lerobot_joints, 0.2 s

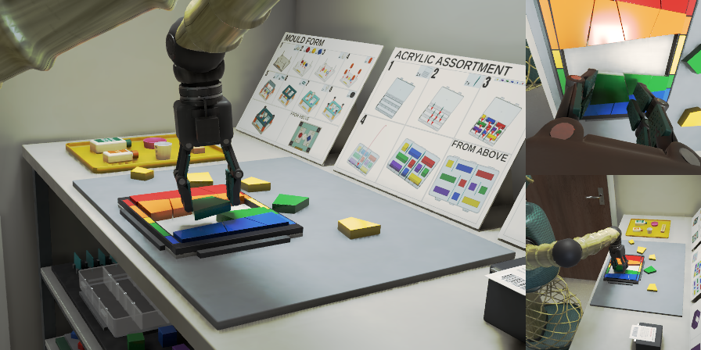R joints 127 39 52 125 -78 -66 15, 602 -129 923, 8 -4 -100, 86 -49 9, 59. Torso joints 560. Base. Camera -28 -915 1236, 66 70 -27, 73 -68 3
{"j1.pos": 127.4, "j2.pos": 39.3, "j3.pos": 52.2, "j4.pos": 125.4, "j5.pos": -77.9, "j6.pos": -66.1, "j7.pos": 14.7, "grip.pos": 53, "t1.pos": 559.5, "forward.pos": 0.0, "left.pos": 0.0, "turn_left.pos": 0.0}

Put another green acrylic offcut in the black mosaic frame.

{"j1.pos": 126.5, "j2.pos": 38.8, "j3.pos": 51.2, "j4.pos": 125.5, "j5.pos": -79.1, "j6.pos": -65.0, "j7.pos": 15.2, "grip.pos": 45, "t1.pos": 559.5, "forward.pos": 0.1, "left.pos": 0.0, "turn_left.pos": 0.0}
